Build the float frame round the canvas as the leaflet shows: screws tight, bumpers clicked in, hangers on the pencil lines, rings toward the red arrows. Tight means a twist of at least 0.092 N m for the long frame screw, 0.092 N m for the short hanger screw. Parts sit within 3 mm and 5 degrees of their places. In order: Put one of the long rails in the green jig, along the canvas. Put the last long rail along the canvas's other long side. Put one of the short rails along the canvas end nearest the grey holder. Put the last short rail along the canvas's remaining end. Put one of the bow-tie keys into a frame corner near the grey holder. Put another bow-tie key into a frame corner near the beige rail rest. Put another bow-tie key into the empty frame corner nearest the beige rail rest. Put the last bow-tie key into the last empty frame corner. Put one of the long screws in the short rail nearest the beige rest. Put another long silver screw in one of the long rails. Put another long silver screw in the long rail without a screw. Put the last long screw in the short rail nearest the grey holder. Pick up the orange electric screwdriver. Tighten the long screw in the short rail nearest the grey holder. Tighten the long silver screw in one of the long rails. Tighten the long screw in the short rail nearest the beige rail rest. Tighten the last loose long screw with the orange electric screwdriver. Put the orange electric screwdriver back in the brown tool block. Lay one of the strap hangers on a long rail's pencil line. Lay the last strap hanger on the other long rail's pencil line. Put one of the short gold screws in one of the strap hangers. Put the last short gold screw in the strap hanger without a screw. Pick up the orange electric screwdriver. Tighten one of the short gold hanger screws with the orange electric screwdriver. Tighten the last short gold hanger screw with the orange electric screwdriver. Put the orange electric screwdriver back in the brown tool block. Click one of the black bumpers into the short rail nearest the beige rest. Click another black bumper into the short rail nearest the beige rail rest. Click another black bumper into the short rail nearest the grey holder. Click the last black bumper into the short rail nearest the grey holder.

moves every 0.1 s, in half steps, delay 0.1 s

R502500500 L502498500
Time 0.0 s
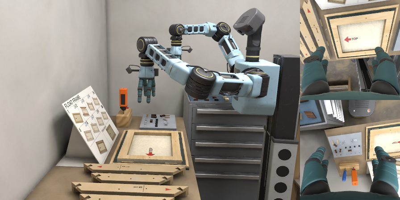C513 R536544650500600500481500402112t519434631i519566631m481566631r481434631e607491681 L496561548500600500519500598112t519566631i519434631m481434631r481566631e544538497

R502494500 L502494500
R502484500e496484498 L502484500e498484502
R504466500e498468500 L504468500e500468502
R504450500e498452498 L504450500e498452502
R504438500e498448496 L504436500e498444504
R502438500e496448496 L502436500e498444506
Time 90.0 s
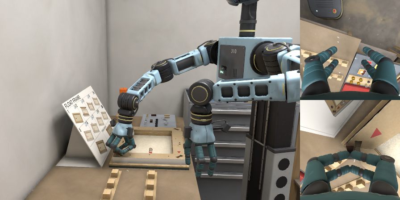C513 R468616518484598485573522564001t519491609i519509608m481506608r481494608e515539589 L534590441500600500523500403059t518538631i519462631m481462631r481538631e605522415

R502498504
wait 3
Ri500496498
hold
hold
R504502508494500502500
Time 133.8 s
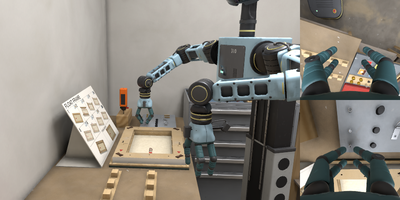C513 R493615631500600501600500494015t519484631i519516631m481516631r481484631e553522662 L533590441500600500523500403059t518538631i519462631m481462631r481538631e605522415

hold
hold
hold
hold
R504498500
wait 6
R500508500
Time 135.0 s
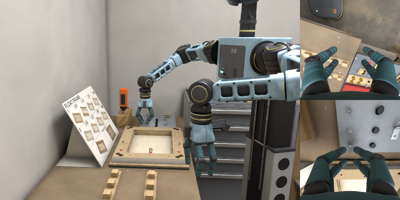C513 R493615631500600501600500494015t519484631i519516631m481516631r481484631e553522662 L533590441500600500523500403059t518538631i519462631m481462631r481538631e605522415

R500518500
R502526500498500498500
R502524498
R502518500
R502510500
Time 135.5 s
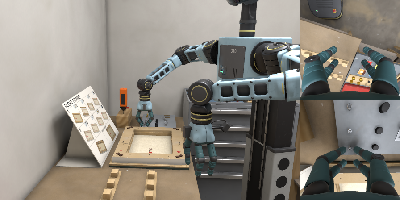C513 R493619631501600500600499494015t519484631i519516631m481516631r481484631e551524661 L533590441500600500523500403059t518538631i519462631m481462631r481538631e605522415

R502504500
hold
hold
Rt500504500i500495500m500495500r500506500
hold
Rt500504500i500495500
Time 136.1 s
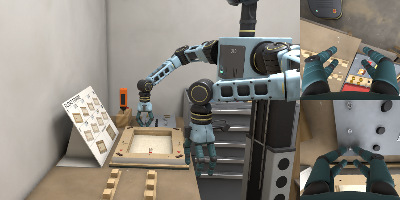C513 R493620631500600500600499494012t519486631i519514631m481514631r481487631e551524661 L533590441500600500523500403059t518538631i519462631m481462631r481538631e605522415

Rt500501500i500497499m500498499r500503499
Rt500501500i500496499m500497499r500504499
Rt500502499
hold
Rr500501499
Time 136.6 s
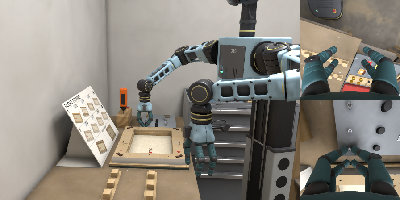C513 R493620631500600500600500494006t519488631i519510631m481509630r481493630e551524661 L533590441500600500523500403059t518538631i519462631m481462631r481538631e605522415

hold
hold
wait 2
R502478500
R502456496
R505436470
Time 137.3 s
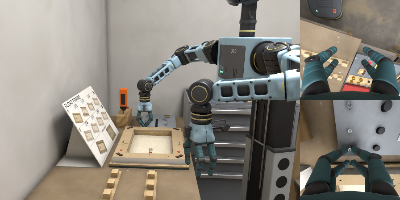C513 R493619631501600500600499494006t519488630i519510631m481509630r481493630e551524661 L533590441500600500523500403059t518538631i519462631m481462631r481538631e605522415

R507432438
R507450400
R508474373e449514474
R509492355500498500500
R509498351
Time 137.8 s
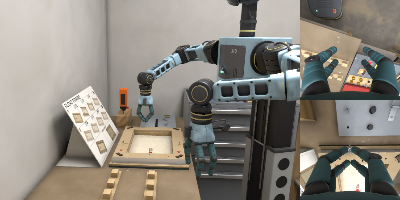C513 R494608616500600500600500493006t519488630i519510631m481509630r481493630e549523660 L534590441500600500523500403059t518538631i519462631m481462631r481538631e605522415

R511498351
R511498351500500500500
R513498351
R511498351
R511498351
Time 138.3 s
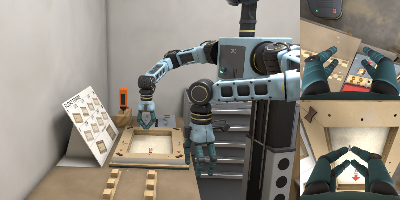C513 R495608584500600501600500494006t519488630i519510631m481509630r481493630e532530647 L533590441500600500523500403059t518538631i519462631m481462631r481538631e605522415

R511498351
R511498353e442524383
R511498353e450518376
R511498353
R511500353
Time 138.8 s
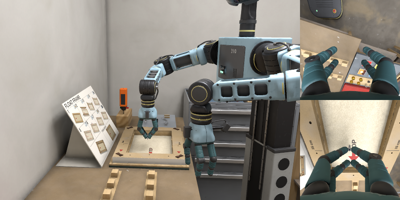C513 R497608548501600501600500494006t519488630i519510631m481509630r481493630e516537617 L533590441500600500523500403059t518538631i519462631m481462631r481538631e605522415

R511500355498500502500
R509502365
R507506402
R505510440
R503510476
